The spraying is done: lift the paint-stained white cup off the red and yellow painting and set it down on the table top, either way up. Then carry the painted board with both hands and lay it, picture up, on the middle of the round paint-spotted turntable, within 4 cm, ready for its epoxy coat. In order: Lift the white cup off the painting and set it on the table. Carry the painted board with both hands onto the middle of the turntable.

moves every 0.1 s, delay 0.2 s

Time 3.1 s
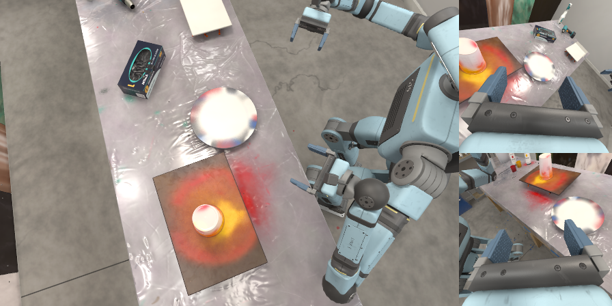C572 R571705421465536413407500537094e654745509 L552682303422537551545477586094e593744219

hold
L495504497499498499500
L487509493498496499500
L477516488497493498500
L469522483496490496500
L464526480495488496500
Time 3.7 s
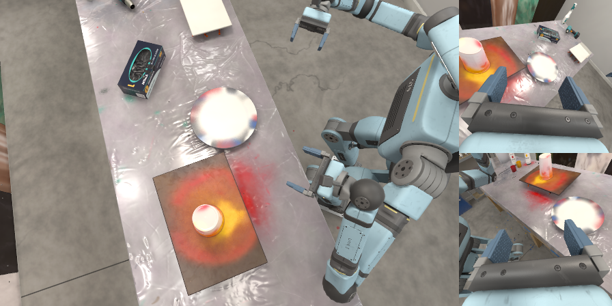C572 R571705421465536413407500537094e654745509 L547685300420540545539479589094e594746219

L461528479494486496500
L460528479494486496500
L460528478494486496500
L461528478494486495500
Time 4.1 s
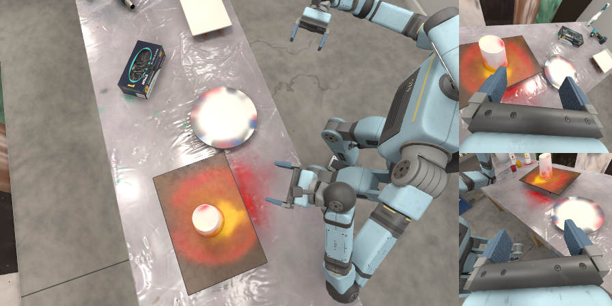C572 R571705421465536413407500537094e654745509 L530697291416548525520484597094e598748217

L461527478494486495500
L461527478494486496500e499488495
L461528478494487496500e497486496
L463526480494488497500e495483496
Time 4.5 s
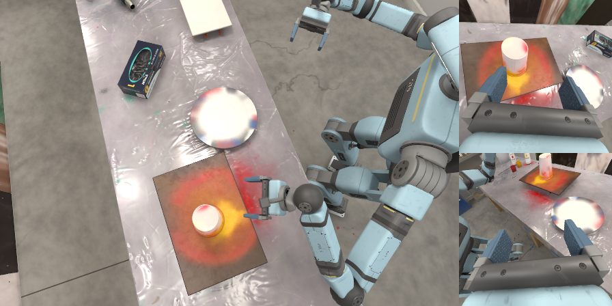C572 R571705421465536413407500537094e654745509 L513710281417556503498492600094e599744215

L465524482495490497500e493484498
L472520487497493498500e494487499
L479515493e495493501
L488508497500499500500
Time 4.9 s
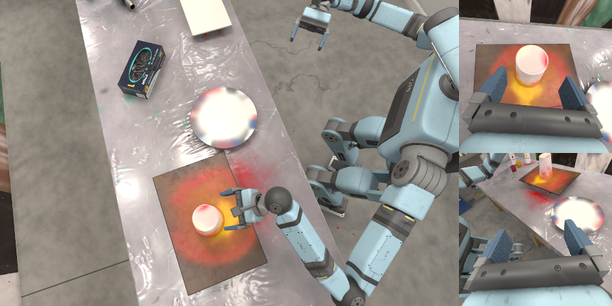C572 R570705421465536413407500537094e654745509 L498721273421559487483500599094e597737214

L495503499
hold
hold
L494505499
